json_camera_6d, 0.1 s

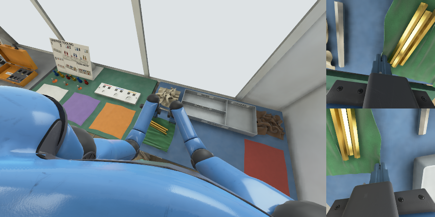R 76 100 918, 0 50 87, 32 -82 47, 2. L -59 59 947, 1 50 87, -32 82 -47, 2. Base. Camera 896, 0 -51 -86
{"right": {"position": [0.076, 0.100, 0.918], "rotation": [-0.948, -0.275, 0.159, 0.318, -0.822, 0.473], "gripper": 0.002}, "left": {"position": [-0.059, 0.059, 0.947], "rotation": [0.948, 0.271, -0.168, -0.319, 0.823, -0.471], "gripper": 0.002}, "base": [0.000, 0.000, 0.000]}

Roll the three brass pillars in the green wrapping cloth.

{"right": {"position": [0.074, 0.106, 0.910], "rotation": [-0.948, -0.274, 0.161, 0.317, -0.831, 0.456], "gripper": 0.000}, "left": {"position": [-0.062, 0.065, 0.938], "rotation": [0.948, 0.271, -0.168, -0.318, 0.830, -0.458], "gripper": 0.000}, "base": [0.000, 0.000, 0.000]}
